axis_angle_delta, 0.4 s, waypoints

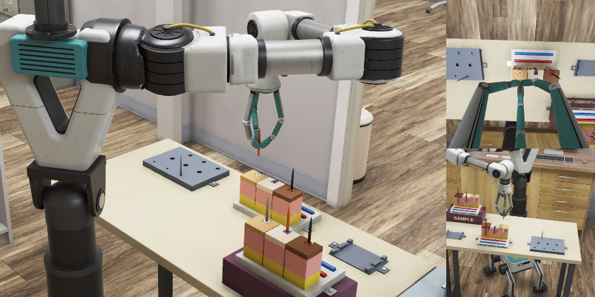R 401 -336 188, 1 0 -100, -89 -46 -1, 3, tips 0 -8 200, 6 4 200, -7 4 200. Base. Camera -1150 -524 902, 89 16 -42, 19 -98 3

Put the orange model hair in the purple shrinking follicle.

position: -2.3 -4.7 -4.4; rotation: -0.77 0.63 -0.04 0.4; gripper: 0.0; thumb: 0.0 0.2 -0.1; index: -0.5 -0.3 -0.2; middle: 0.4 -0.2 -0.2
base: 0.0 0.0 0.0
